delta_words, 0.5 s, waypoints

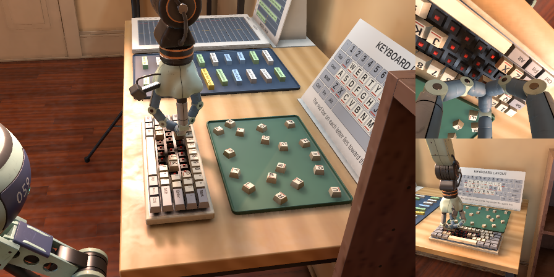R -51 442 698, 0 100 0, -25 0 97, 0, tips 0 -6 133, 7 4 133, -7 5 133. Base. Camera 480, 1 55 84, 100 -1 0

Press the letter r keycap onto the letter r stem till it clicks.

R right 10 up 23 near 9 cw 9t500494499i502501497m498500497 B500500500
